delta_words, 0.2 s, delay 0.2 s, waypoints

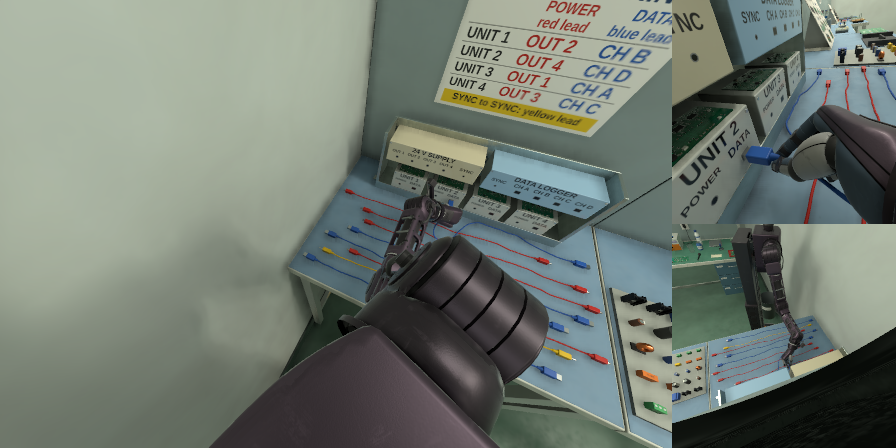R 375 607 482, 33 67 67, 90 0 -44, 0, tips 11 37 104, 14 45 106, 6 36 58, -8 33 52, -18 33 47. Base. Head -45 55. Camera 1525, 0 82 57, 100 0 0

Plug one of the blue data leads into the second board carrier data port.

R right 3 down 1 away 14 tipaway 0t504518493i504480491m500500497r500500498l501500498 B500500500 E500500
